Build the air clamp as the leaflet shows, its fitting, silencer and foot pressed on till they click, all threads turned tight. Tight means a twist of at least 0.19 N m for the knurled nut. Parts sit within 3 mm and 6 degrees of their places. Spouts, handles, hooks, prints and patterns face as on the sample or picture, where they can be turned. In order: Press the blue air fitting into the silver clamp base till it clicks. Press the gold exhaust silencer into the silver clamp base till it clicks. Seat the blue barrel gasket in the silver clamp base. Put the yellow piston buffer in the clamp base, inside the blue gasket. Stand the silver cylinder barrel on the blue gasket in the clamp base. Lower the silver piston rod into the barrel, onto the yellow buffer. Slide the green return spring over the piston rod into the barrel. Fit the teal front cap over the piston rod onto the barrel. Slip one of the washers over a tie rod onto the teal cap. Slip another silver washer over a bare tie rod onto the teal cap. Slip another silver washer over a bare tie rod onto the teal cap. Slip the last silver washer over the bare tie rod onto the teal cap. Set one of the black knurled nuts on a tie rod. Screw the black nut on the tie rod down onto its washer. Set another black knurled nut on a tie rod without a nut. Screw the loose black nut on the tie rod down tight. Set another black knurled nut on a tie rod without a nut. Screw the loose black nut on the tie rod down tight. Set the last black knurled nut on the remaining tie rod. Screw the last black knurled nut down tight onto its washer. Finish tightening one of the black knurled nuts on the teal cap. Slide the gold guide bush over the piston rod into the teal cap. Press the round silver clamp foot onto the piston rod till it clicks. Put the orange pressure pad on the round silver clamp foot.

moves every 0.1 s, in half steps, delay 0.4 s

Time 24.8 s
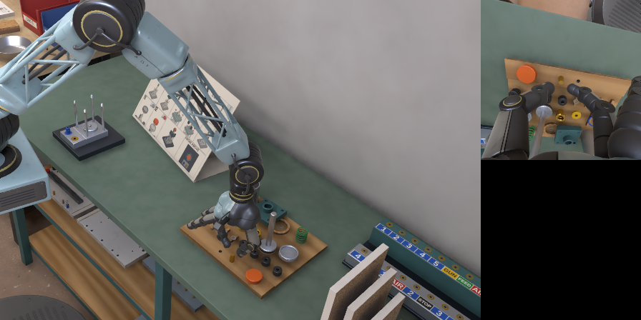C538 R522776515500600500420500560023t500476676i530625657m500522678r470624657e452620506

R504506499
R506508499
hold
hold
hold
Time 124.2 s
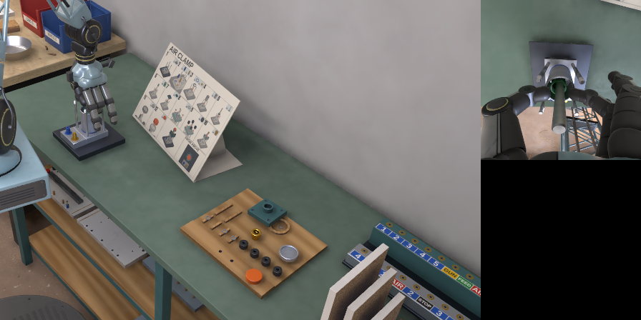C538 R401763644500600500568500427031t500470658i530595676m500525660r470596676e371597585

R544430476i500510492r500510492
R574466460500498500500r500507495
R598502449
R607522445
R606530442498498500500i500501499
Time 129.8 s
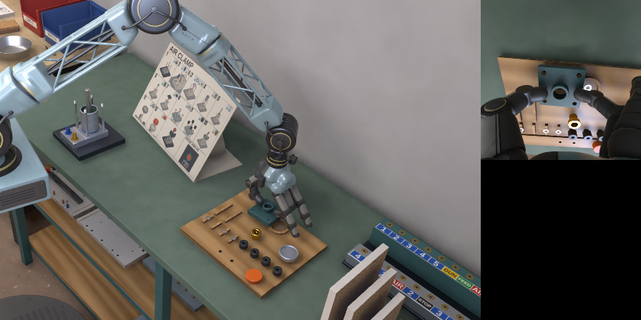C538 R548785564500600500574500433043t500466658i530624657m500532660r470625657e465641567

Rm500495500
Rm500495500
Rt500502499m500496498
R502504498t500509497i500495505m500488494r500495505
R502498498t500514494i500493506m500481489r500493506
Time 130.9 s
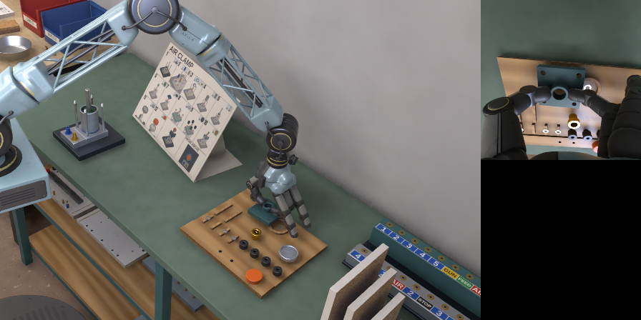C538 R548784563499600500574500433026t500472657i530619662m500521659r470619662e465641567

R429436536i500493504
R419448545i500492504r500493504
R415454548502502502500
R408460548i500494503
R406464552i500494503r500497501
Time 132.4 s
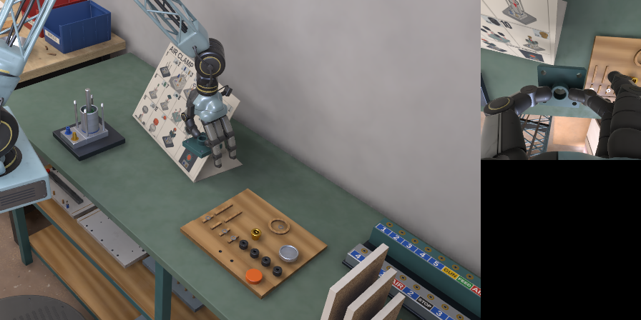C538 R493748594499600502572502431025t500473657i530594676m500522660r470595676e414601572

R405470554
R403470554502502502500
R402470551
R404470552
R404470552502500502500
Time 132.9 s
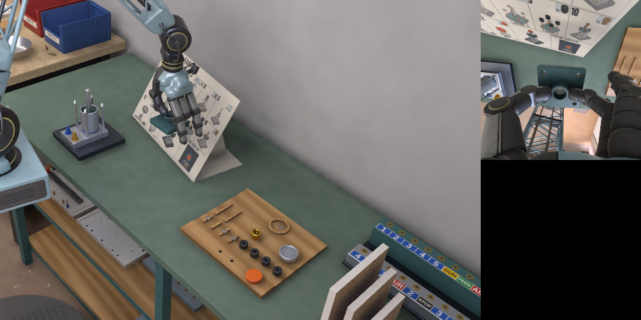C538 R468740608498600503571503430025t500473657i530594676m500522660r470595676e395593566

R403470554
R406472552502502502500
R406474552
R408478550501502504500
R410484549
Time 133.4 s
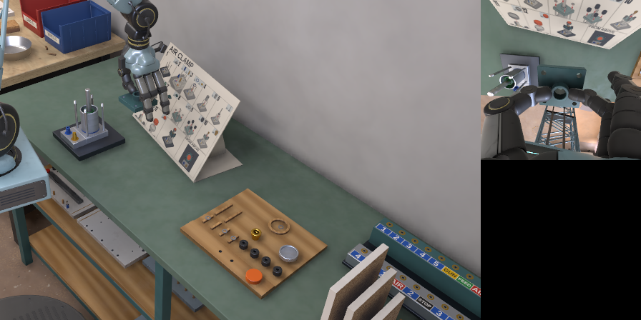C538 R442732622498600503570504429025t500473657i530594676m500522660r470595676e381587557

R415496548504500503500
R419512547
R431528537502502502500
R454546525
R477550514
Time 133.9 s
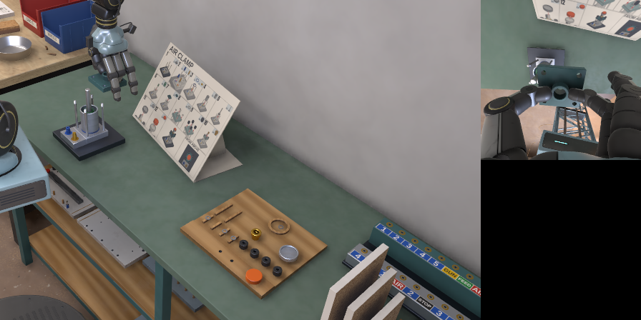C538 R417726635497600504569505428025t500473657i530594676m500522660r470595676e374585550

R493542503
R501526496
hold
hold
hold
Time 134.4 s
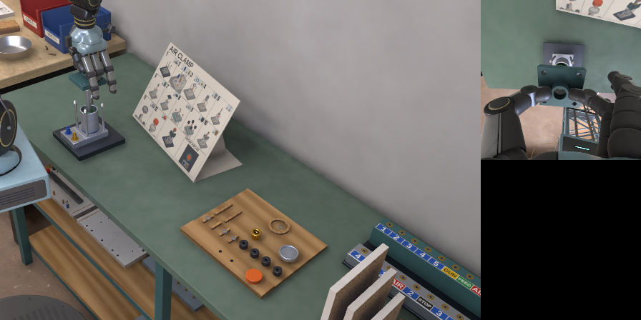C538 R402734644496600505568506427025t500473657i530594676m500522660r470595676e372587557

R504500499
hold
hold
hold
R504498499
hold
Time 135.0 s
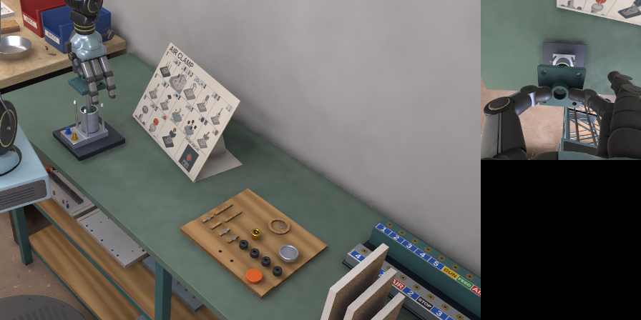C538 R401737644496600505568506427025t500473657i530594676m500522660r470595676e372587559

R505500497
hold
hold
R502510498
R500522500500498498500
R502536500e487518565
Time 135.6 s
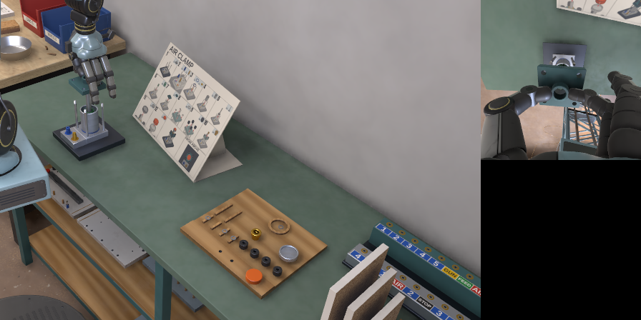C538 R402737644496600505568506427025t500473657i530594676m500522660r470595676e372587559

R502542500e489522571
R502546498
R503544496
R505534495
R505522497
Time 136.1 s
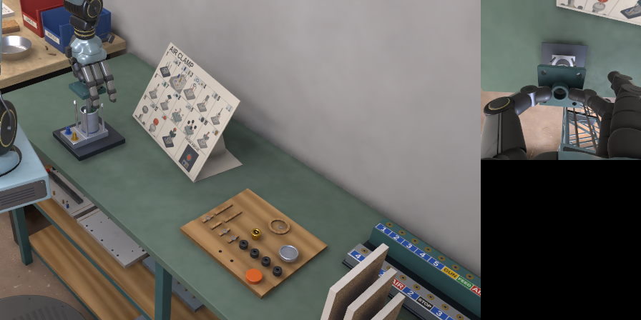C538 R401742644497600505569506428025t500473657i530594676m500522660r470595676e372588563

R502512498
R502504498
hold
hold
R502504498
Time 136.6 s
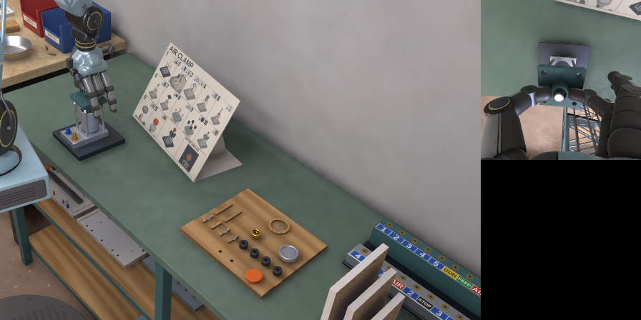C538 R402751644497600505569506428025t500473657i530594676m500522660r470595676e373591571

R502510498
R502514498
R504512499
hold
R503502496
R503500496
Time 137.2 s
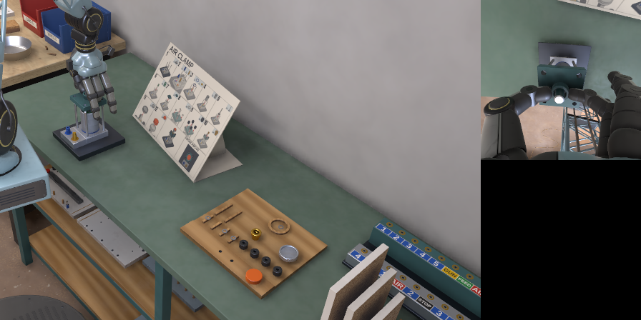C538 R401752644497600505569506428025t500473657i530594676m500522660r470595676e374591572

hold
hold
R502508498
R503516496
R505520497
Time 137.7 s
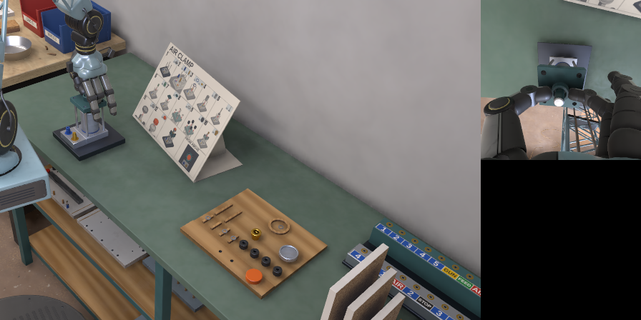C538 R401754644497600505569506428025t500473657i530594676m500522660r470595676e374592573

R504520499
R502520498
R500518498
R503510496
hold
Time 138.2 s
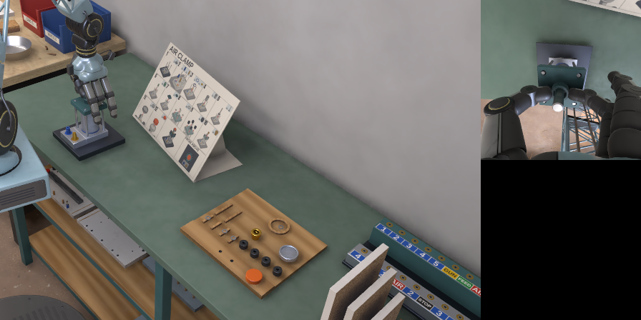C538 R402756644497600505569506428025t500473657i530594676m500521660r470595676e375593575

hold
hold
Rt500507497m500487494
R502502498t500501500m500499500
Rt500499500m500500501
Rm500501500
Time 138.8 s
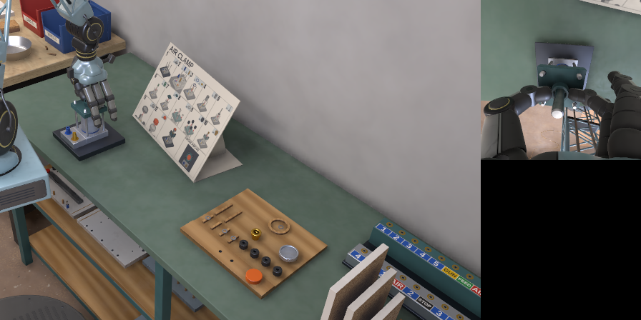C538 R401759644497600505569506428025t500473657i530594676m500522660r470595676e376594578

Rt500499500
Rm500500499
Rt500495500i500502499m500504499r500502499
Rt500493500i500515492m500508500r500515492
Ri500517491m500509500r500520489
Rt500498500i500517490m500504500r500520488
R502498498t500501500i500515489r500515489
R503486496t500502500i500513490m500499500r500509492
R505466497i500510492
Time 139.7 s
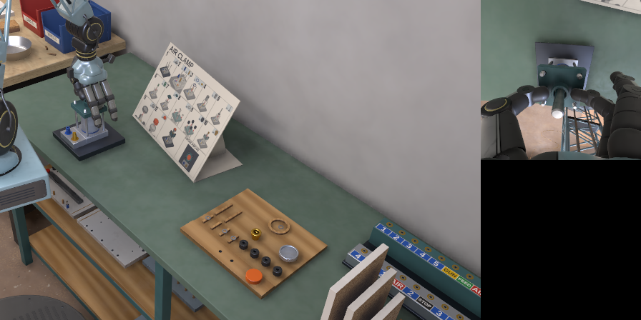C538 R401759644497600505569506428039t500467658i530602673m500529660r470603672e376594578

R507440495r500505496
R512420490500496500500r500503497
R525412479500492500500
R540418465500488500500i500501499r500505496
R561440449498482498500r500505496
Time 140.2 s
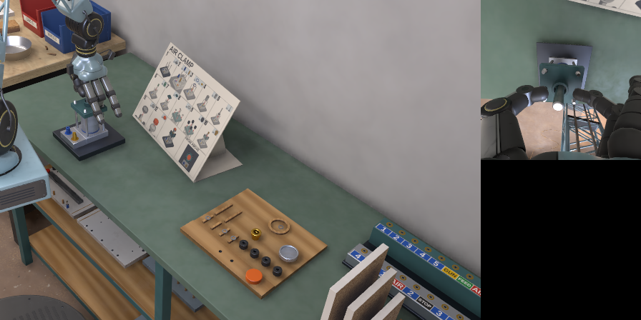C538 R401754644497600505569506428041t500467658i530623658m500531660r470618662e375592575

R576466438498476498500
R584496430498472500500r500505496
R587516426498472500500
R589534424498472498500
R587542424498472498500
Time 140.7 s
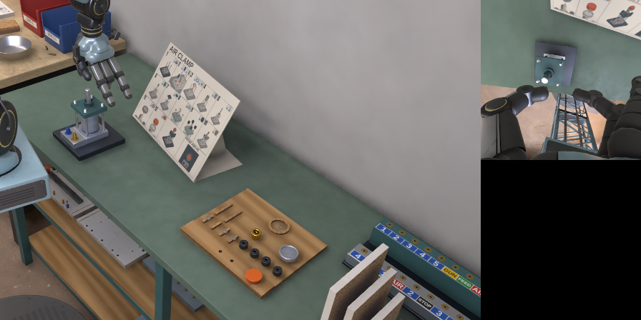C538 R411735636498600505576505435041t500467658i530624657m500531660r470621660e373586555

R587548426498472498500r500502498
R587548426498472498500
R587548426498472498500
R587548426496472497500
R587548426498472498500r500503497
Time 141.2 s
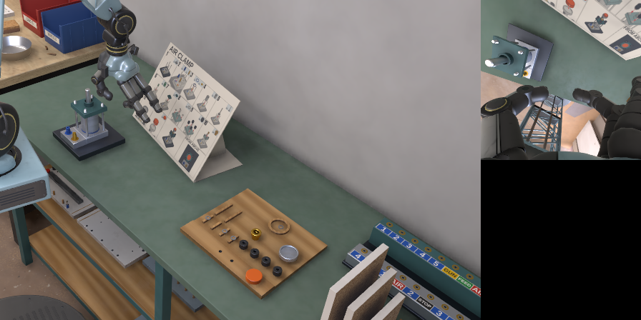C538 R432740618497600504590504457041t500467658i530625657m500531660r470623659e379586553

R587548426498472498500
R587548424498472498500
R585548426498474498500
R585550426498474498500e556528526
R585548426498472498500
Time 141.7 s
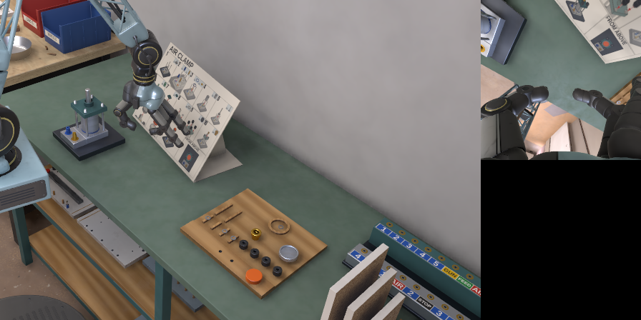C538 R453752599498600503598503480041t500467658i530625657m500531660r470623659e393590561

R585548426498472498500
R584546428498472498500
R582548427498474498500
R580546431498474498500
R577544434498476498500
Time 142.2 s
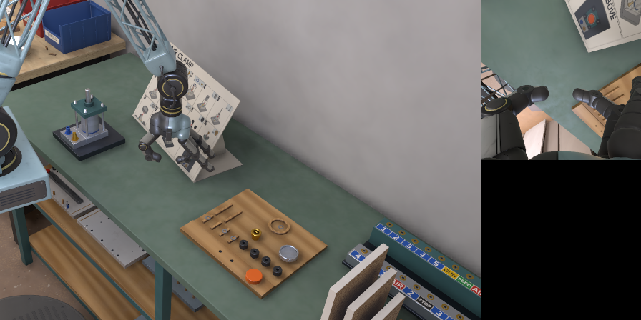C538 R474763581498600501600502505041t500467658i530625657m500531660r470622659e414598563

R572542437500476498500
R565540444500480498500
R555536452498484498500
R537528467498488498500
R522520480500492498500
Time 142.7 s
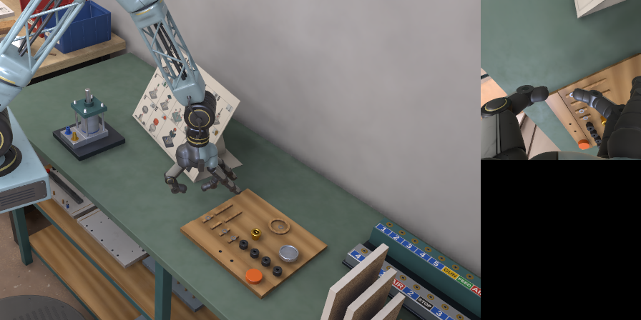C538 R494774563499600500596501528041t500467658i530625657m500531660r470622659e435607557

R511512488
hold
R502504498
hold
hold
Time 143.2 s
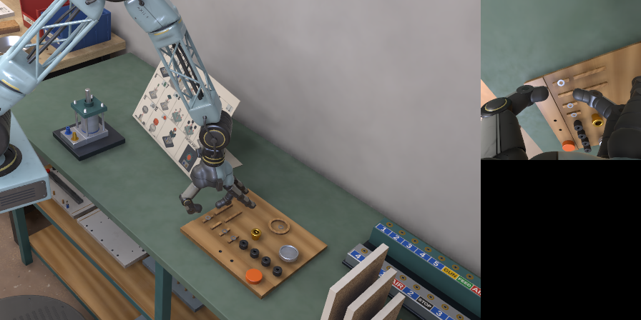C538 R504781554500600500592500539041t500467658i530625657m500531660r470622659e446615550

hold
hold
R500504500
hold
hold
